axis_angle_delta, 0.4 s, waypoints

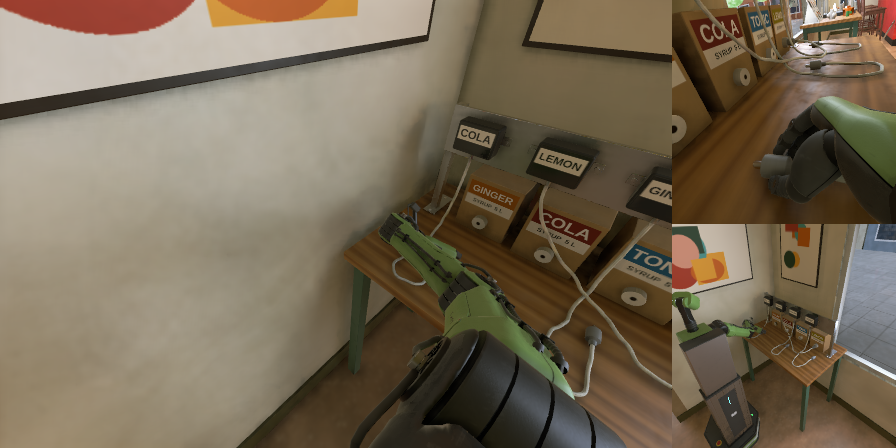R 273 -709 18, -4 -68 -73, -100 1 4, 21, tips 15 27 124, 24 63 126, 6 64 125, -10 41 63. Base. Head -46 40. Camera 109 -61 631, 53 -55 -64, -72 -70 0

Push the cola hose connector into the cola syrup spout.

position: 0.0 0.1 0.8; rotation: -0.70 0.71 -0.01 0.4; gripper: 0.6; thumb: 0.3 2.5 -0.9; index: -0.2 -1.5 -0.5; middle: -0.1 -1.2 -0.5; ring: 0.0 0.0 -0.4
base: 0.0 0.0 0.0
head: 0.1 0.0
